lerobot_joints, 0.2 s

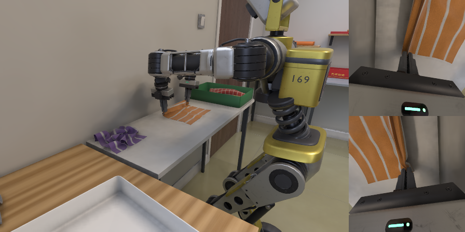R joints 78 39 -89 68 -87 76 -65, 544 -238 46, -1 17 -98, 100 3 0, 3. L joints 85 6 -102 58 -81 68 -37, 536 -13 46, 1 -17 -98, -100 -4 0, 3. Torso joints 335. Base. Camera -150 805 413, 57 -75 -35, -79 -61 1
{"right_j1.pos": 78.4, "right_j2.pos": 39.3, "right_j3.pos": -89.1, "right_j4.pos": 68.1, "right_j5.pos": -86.8, "right_j6.pos": 76.2, "right_j7.pos": -64.6, "right_grip.pos": 3, "left_j1.pos": 84.9, "left_j2.pos": 5.7, "left_j3.pos": -102.2, "left_j4.pos": 57.6, "left_j5.pos": -81.3, "left_j6.pos": 68.5, "left_j7.pos": -37.4, "left_grip.pos": 2, "t1.pos": 334.7, "forward.pos": 0.0, "left.pos": 0.0, "turn_left.pos": 0.0}

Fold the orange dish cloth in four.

{"right_j1.pos": 79.2, "right_j2.pos": 40.0, "right_j3.pos": -88.8, "right_j4.pos": 69.0, "right_j5.pos": -86.5, "right_j6.pos": 77.3, "right_j7.pos": -64.8, "right_grip.pos": 0, "left_j1.pos": 86.2, "left_j2.pos": 6.1, "left_j3.pos": -101.8, "left_j4.pos": 59.2, "left_j5.pos": -81.0, "left_j6.pos": 69.6, "left_j7.pos": -35.9, "left_grip.pos": 5, "t1.pos": 334.7, "forward.pos": 0.0, "left.pos": 0.0, "turn_left.pos": 0.0}
